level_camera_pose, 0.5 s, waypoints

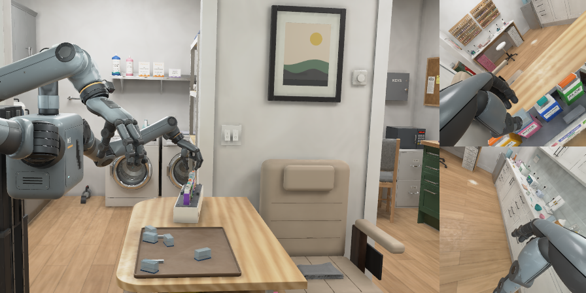R -221 163 1045, 0 100 1, 86 0 -51, 96, tips 17 -13 122, 29 106 123, 6 107 125, -18 107 121. L -122 381 2157, 7 100 -2, -99 7 10, 25, tips 16 -27 123, 26 -69 125, 6 -68 125, -14 -43 56. Base. Camera 1424, 0 13 99, 100 -3 0
R445541511500600501586500449096t500500500i500500500m500500500r500500500 L469595789507600498401507510025t500500500i500500500m500500500r500500500 B500500500

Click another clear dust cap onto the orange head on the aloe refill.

L466588757505600496408506539035t501506500i500497500m500496499r500503510
